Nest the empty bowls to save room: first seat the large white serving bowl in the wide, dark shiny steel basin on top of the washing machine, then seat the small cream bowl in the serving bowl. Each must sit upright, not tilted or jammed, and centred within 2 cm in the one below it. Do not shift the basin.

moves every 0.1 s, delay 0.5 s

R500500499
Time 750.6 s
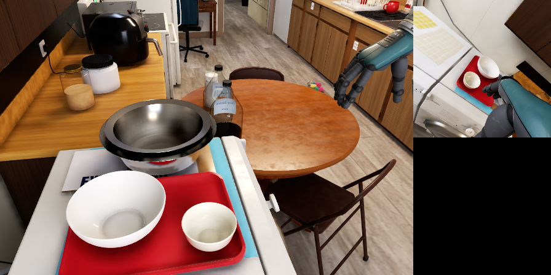C533 R587575399499600500401499487096t515488623i521606624m504606625r487607622l472604602e650588439

hold
R498502503499501500500
R495506509498503501500
R492511516496506501500e498518510
R488515521495507501500e497523512
R484520524494508501500e493528514
R480525525493509500500e488532515
R475529524493509500500e484536515
R471532520493509500500e478538514
R466534513494508500500
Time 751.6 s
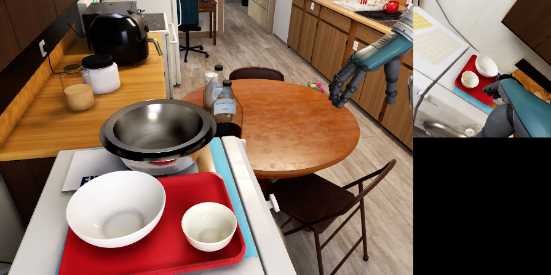C533 R585577403498600496400498492096t515488623i521606624m504606625r487607622l472604602e650592442

R462534505496506500500e466535509
R459532496498505501500e462533506
R458529488e459528503
R458523479502502502500e458521498
R460517472503501503500e459513495
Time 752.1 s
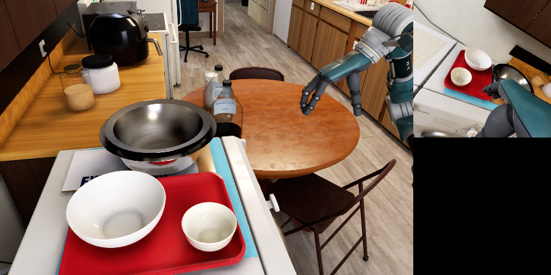C533 R572594417496598481401498510096t515488623i521606624m504606625r487607622l472604602e640613450

R463512467505500504500
R467507465506500505500
R472502464506499506500
R478498466507499507500
R484496469507499507500
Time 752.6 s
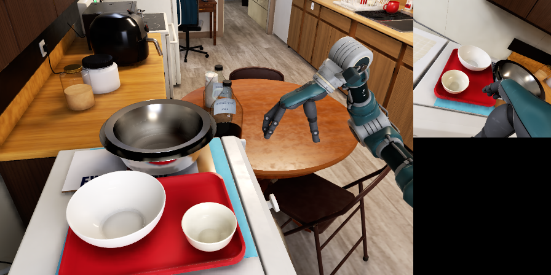C533 R549609413493598480401496517096t515488623i521606624m504606625r487607622l472604602e616627451

R488496473506499506500
R492497479504499504500
R495497486503499503500
R498497492
hold
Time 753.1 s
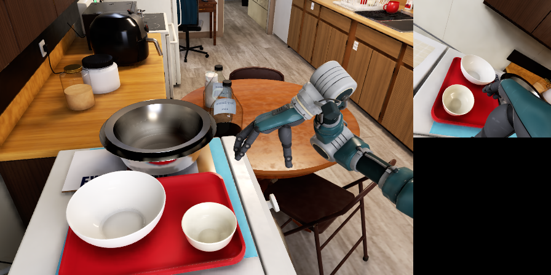C533 R532612395483598491402484514096t515488623i521606624m504606625r487607622l472604602e589631441

Re530478519
Re542466525
R504499501499501501500
R501500499t500504501i500497501m500496500r500496500l500497502
R493503497501502501500t500509501i500491501m500491500r500491500l500493504
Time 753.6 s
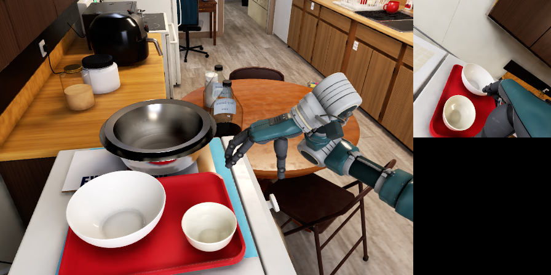C533 R528610387478597497403478512096t515488623i521606624m504606625r487607622l472604602e583630436

R486505496502504503500t500511501i500489501m500488500r500488500l500491504
R478509493503507505500t500513500i500488500m500488500r500488500l501491504
R469512491503510507500t500512500i500489500m500488500r500488500l501492503
R462514490504513509500t500512500i500489500m500488500r500488500l500491502
R459515490505514509500t500513500i500489500m500488500r500488500l500489501
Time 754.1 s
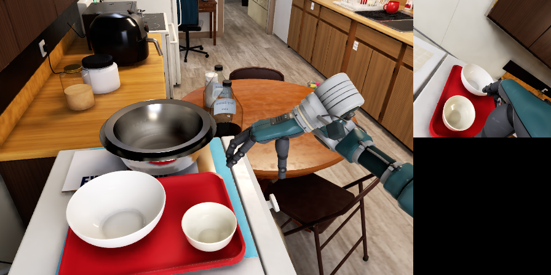C533 R528610387477597497403477513096t515490624i521604625m504604625r488604622l472603603e592622442

R458516489505514509500t500503500i500500499m500499500r500495500l500494500
R458516489505513510500t501512499i500495500m500498500r500496500l500495500
R459516490505513510500t500501500m500496500r500497500
R459516490505514509500t500502500m500495500l500497500e477499476
R458516489505514509500t500505500i500497500m500498500e479489475
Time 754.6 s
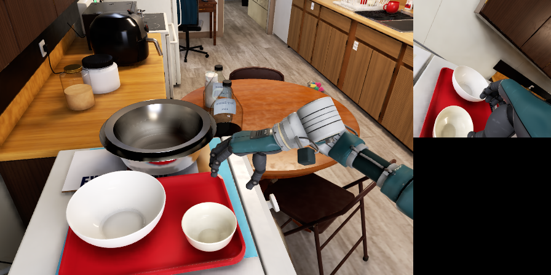C533 R511616385467594508410466527059t515510624i521584626m504584625r488584622l473587609e581623435

R459516489505513509500t501519497i500491499m500496499e480485473
R463518491505512509500t500499500i500499500m500499500e482487473
R471519493504511508500i500502500e484491474
R483516496t499489501e490495483
R494511498501502502500e496498493
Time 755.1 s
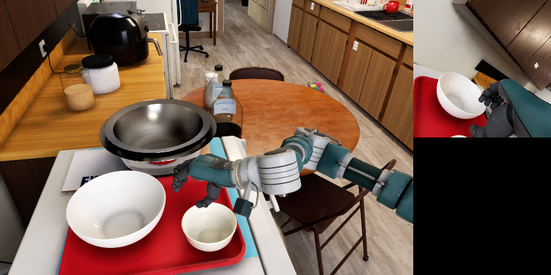C533 R487625380457586527426449544045t515518624i521577626m504578625r488577622l473579609e567623422

R500505500e499499498
hold
hold
R501499499
hold
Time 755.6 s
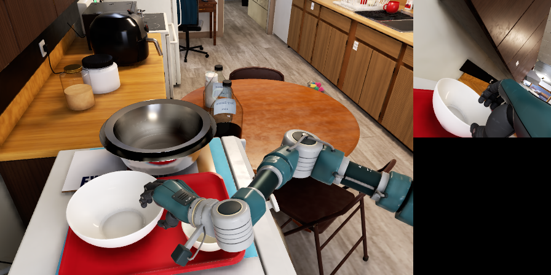C533 R471634377453579540441438552042t515519624i521576625m504576625r488577622l473579609e560618411

R502499499
R503498499
hold
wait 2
R499505498
R496511498500500499500e498501497
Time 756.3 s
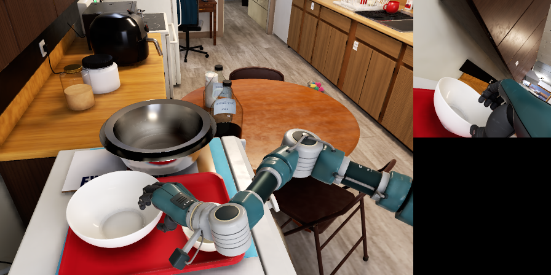C533 R471635378453578540441438552044t515517624i521576625m504576625r488577622l473579609e560618411

R491520498e497497494
R489525499e497495493
R489527501e497496493
R491524504500500500500e498497495
R492520506
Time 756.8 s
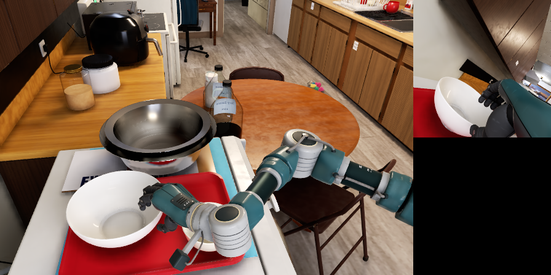C533 R471636378453578540441438552044t515517624i521576625m504576625r488577622l473579609e560618411

R493518506
R493516506
R494514506
R495512505
R497510504
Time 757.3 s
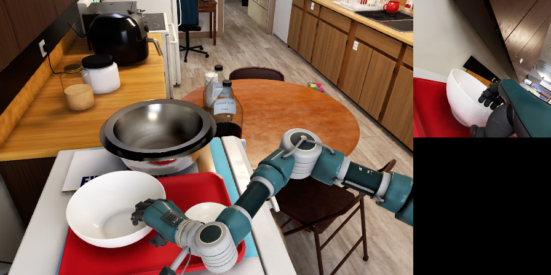C533 R464650379454579540441438552044t515517624i521576625m504576625r488577622l473579609e559617407

R499504501500500500500
hold
R501499499
hold
Rt500503500i500497500m500497500r500497500l500497500
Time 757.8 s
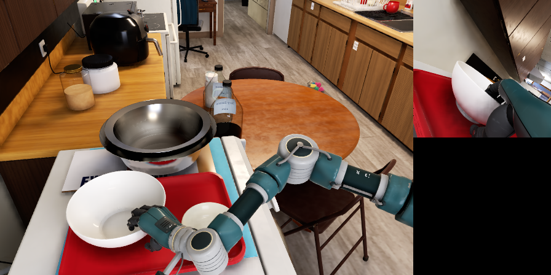C533 R460658382454579540441439552044t515517624i521576625m504576625r488577622l473579609e558620407

Rt500505500i500495500m500495500r500495500l500495500
Rt500505500i500495500m500495500r500495500l500495500
Rt500504500i500495500m500495500r500495500l500495500
Rt500504500i500495500m500495500r500495500l500495500
Ri500495500m500495500r500495500l500495500
Rt500504500i500495500m500495500r500495500l500495500
Rt500504500i500495500m500495500r500495500l500495500
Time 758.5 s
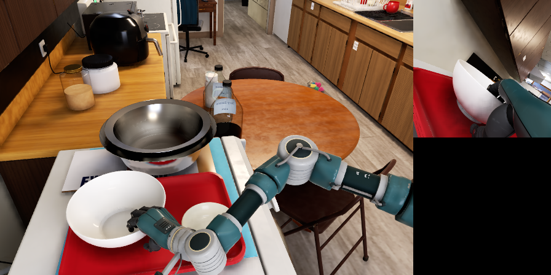C533 R460659383454579540440439552037t515521624i521572625m504573625r488573622l472575609e558621407

Rt500504500i500495500m500495500r500495500l500495500
Rt500504500i500495500m500495500r500495500l500495500
Rt500504500i500495500m500495500r500495500l500495500
Rt500504500i500495500m500495500r500495500l500495500
Rt500504500i500494500m500495500r500494500l500495500
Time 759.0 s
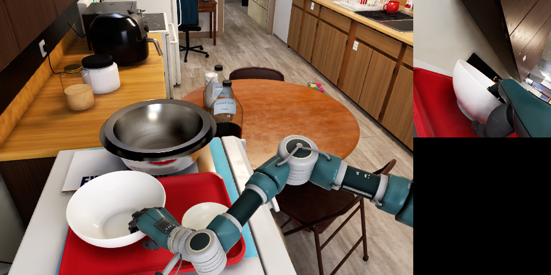C533 R460659383454579540440439552025t515526624i521565625m504566625r488566622l472568609e558621407

Rt500505500i500494500m500495500r500494500l501500500
Rt499505500i500494500m500494500r500495500
Rt499505500
Rt500507498i500495498m500499499r500494500
Rt502520491i499488494m500496496l500499500
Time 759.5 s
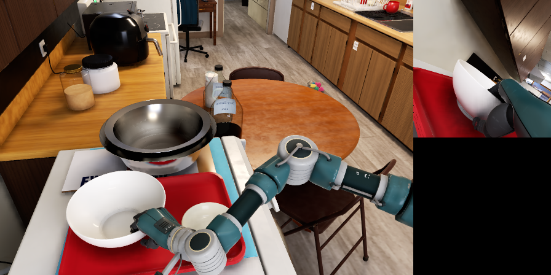C533 R460659383454579540440439552011t515532624i521558626m504558626r488558622l472560609e558621407

Rt504532483i498482490m501492494r501494497
Rt505535481i498481490m501492495r501492496l500499500
Rl500498500
Rr502493497
Rr502492496
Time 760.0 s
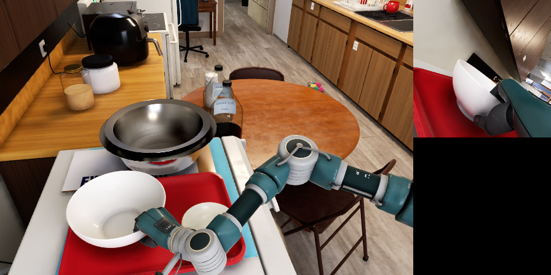C533 R460659383454579540440439552001t515536625i521552626m504552626r487551622l473560609e558621407

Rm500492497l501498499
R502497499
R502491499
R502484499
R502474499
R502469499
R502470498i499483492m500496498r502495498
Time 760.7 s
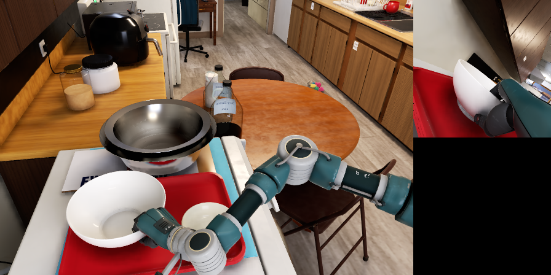C533 R460659383454579540440439551000t515538624i521550625m505550625r486550622l473557609e558620407

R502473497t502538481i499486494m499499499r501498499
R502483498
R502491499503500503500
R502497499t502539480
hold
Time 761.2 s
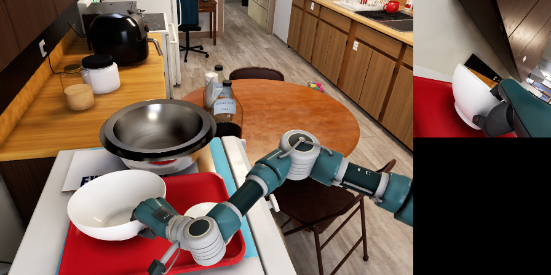C533 R460650383455580539439440553000t517534624i520548624m505547623r487546620l473556608e559617408

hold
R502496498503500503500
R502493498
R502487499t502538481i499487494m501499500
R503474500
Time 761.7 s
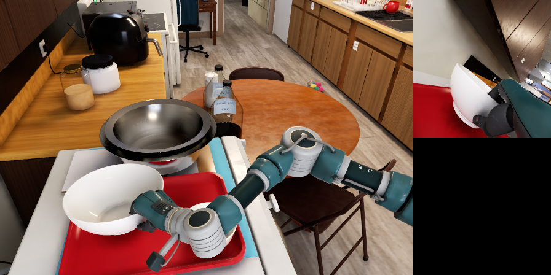C533 R460645383455580539440440553000t517534624i520548624m504548623r487547621l473556608e559614408

R503461501503500503500
R503451505
R505448512
R507451523
R508459533502500502500
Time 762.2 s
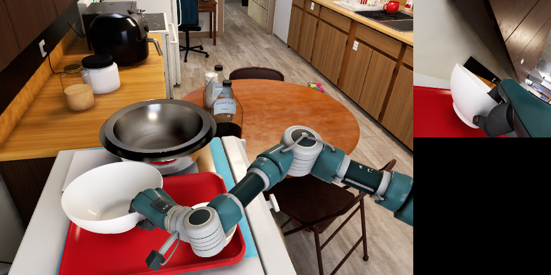C533 R460642383454580540440439552000t517534625i521548624m504548624r487547621l473556608e559614407

R509468541501500501500t501539480i499488494m499500500
R511478547
R512486549501500501500
R512492550
R511494550501500501500i502486494
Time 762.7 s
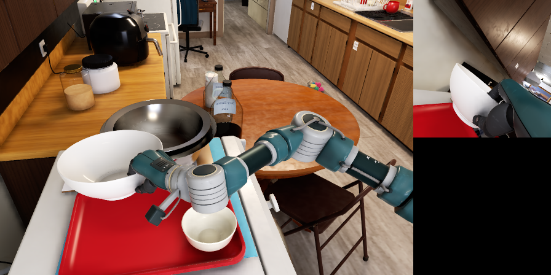C533 R462617393454579540440439552000t517534625i521548624m505548624r487547621l473557608e565604413

R512495550
R512495551
R512495551502500501500
R512494551501500501500
R512494550
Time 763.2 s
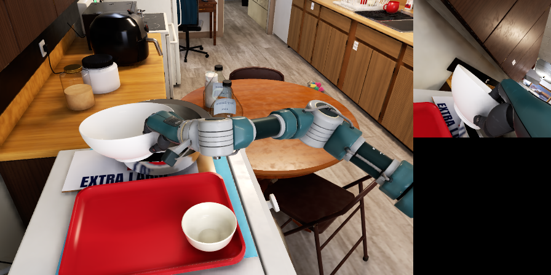C533 R468612420456581538439442554000t515535624i518548624m504548624r487547621l473556608e577606427

R512496549502500502500i500487494l499500500
R511501548501500501500
R509508541499500499500
R506515530497500495500i499489495l500499500
R503522517495500492500
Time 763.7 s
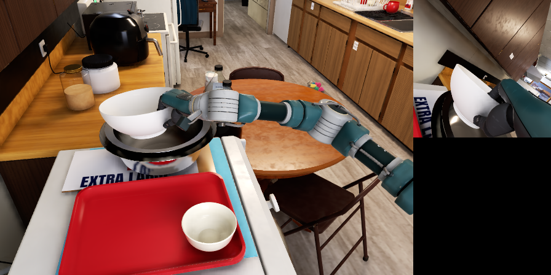C533 R473611446458583537438444554000t515535624i519548624m504548624r487547621l473557608e586610436

R501527507493500491500
R501526502493500492500e490497494
R501519501496500495500e491497495
R502508500499500499500e493500497
R503500499501500501500e495501499
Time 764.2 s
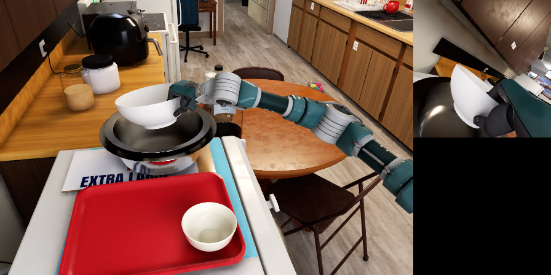C533 R477619469466589530433455559000t515535624i522548624m504548624r487547621l472557609e591614440

R503496498e496500500
Re496501499
Rt502539479i497490496m501500500l500498500
hold
hold
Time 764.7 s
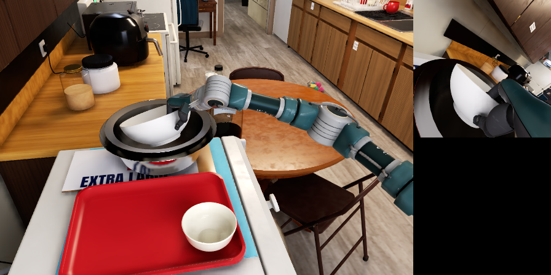C533 R477630470477595520428469562000t516535624i522548624m504548624r487547621l473557609e588613437

Ri500487494l501498500
R503495498
hold
Ri496490496m500493496l500498499
hold
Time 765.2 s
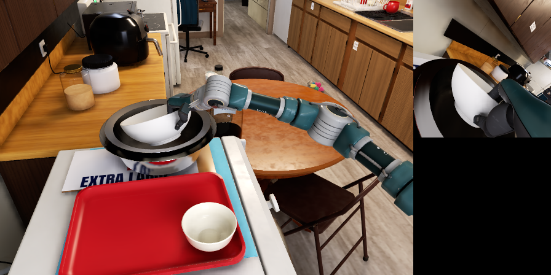C533 R477630470477595521428469562000t515536624i519549625m505549624r487547621l472556609e588613437

R502497499502500501500
R502503499500500499500t502539479i499487494m501495497
R501510498498500497500
R500517499496500495500
R499521500495500494500
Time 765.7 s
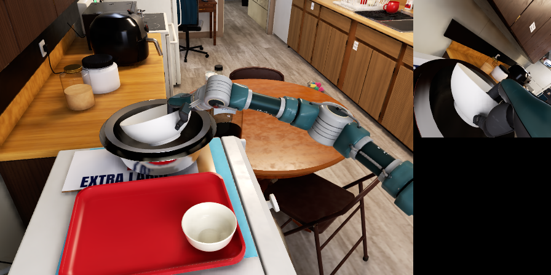C533 R477630470476595521428469562000t515535624i520549625m504548624r487547621l473554608e588613438

R500521500496500494500
R501517500497500496500
R502520502498501496500i501485493m499494496l500501501
R501523504497501496500
R500521503497500496500
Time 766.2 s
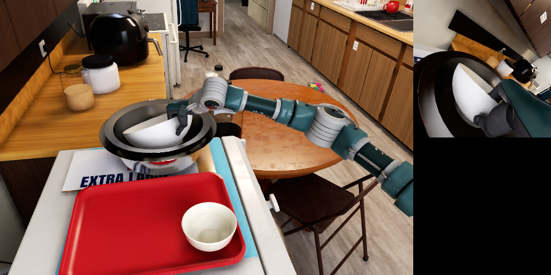C533 R477637470484598514426479564000t515535624i518549624m505548624r487547621l473554608e585613436

R501518501498500497500t500537480i497488494r501498499l500499500
R502517500498500497500
R503517502
R503514503i499483492m502492496l500499500
R504510503
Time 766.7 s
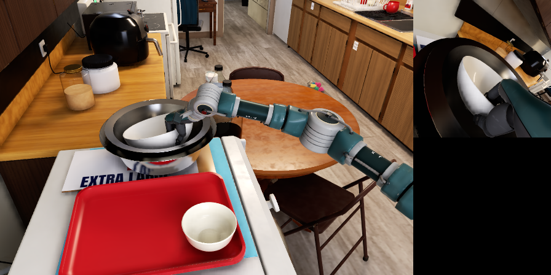C533 R477646470492599507425489565000t517536624i523550625m503548623r487546621l473555609e580615433

R504507501497501496500
Rt498537480i497484493r500498499l500499500
R504506499
Rt499536481i499483493m501489495l500499500
R505507501495501494500t501528488i503484494m501491496
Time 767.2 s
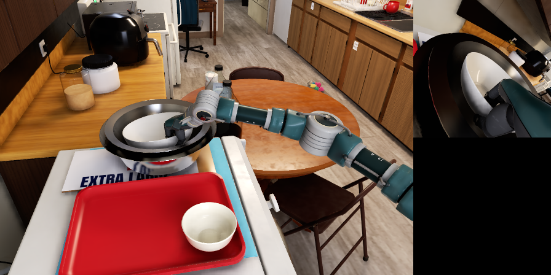C533 R476651470491599508425488565000t517537623i521552626m503551624r488548621l473553609e579618432

Rt500510497i502494498m500497499r500499500
R504506501495500495500t501500500i499500500m500500499r501500500l500501500
R503504501t498501499i497501499m500501499r500501500l500502500
R503501500497500496500t499502499i499502500m500502500r500502500l500503500
Rt499503499i499502500m500503501r500503500l500504500
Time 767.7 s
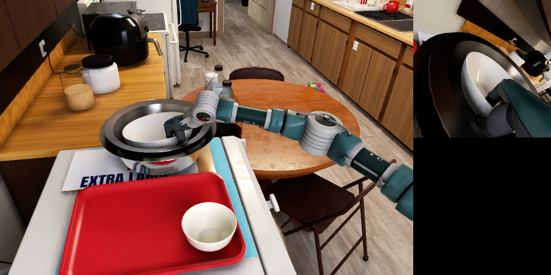C533 R476651470492599507425489565001t514537623i517553626m504553625r487549622l472552609e580618433

R504497499498501497500t499499499i499507500m500508501r500508500l500506500
Rt500492499i500516499m500513500r500515500l499514500
R502497498t500486500i502518499m500513500r500519500l500516500
R502498499499500499500t500488500i503511500m500511501r500513500
R502498499t500492499r500508500l501507500
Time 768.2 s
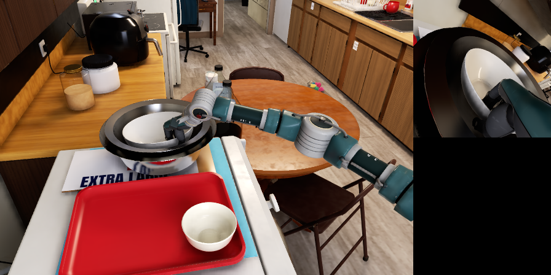C533 R476653470497600503424496565010t515531624i518556626m504555625r487551622l472555609e576617430

R502497499499500499500t500496499i501499500m500503500
R503496498499500499500t500498500i501499500
R504493496
R505490496t500500501
R505488496t500501500
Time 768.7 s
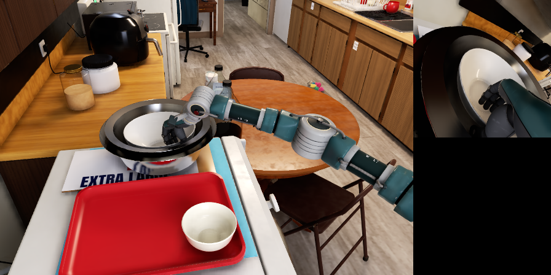C533 R476652471499600501425499566041t515516624i520573625m504571625r487571622l472572609e574617428

R505487495t500502500
R505483495t500503500
R505478495t500503500
R506474495501500501500
R506470494502500502500t500503500
